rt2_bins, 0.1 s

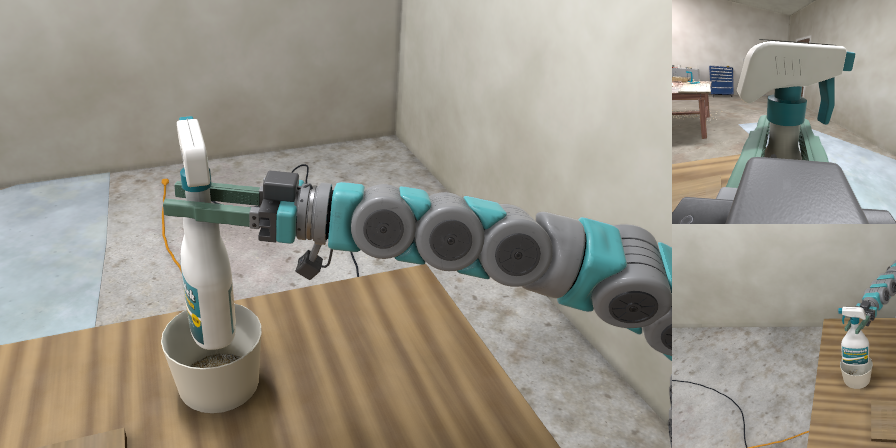R 791 -16 1122, 100 -3 7, -3 -100 -1, 31. Camera 570 597 1483, 6 -84 -53, -100 -7 0

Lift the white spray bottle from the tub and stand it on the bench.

0 115 121 128 129 128 125 255
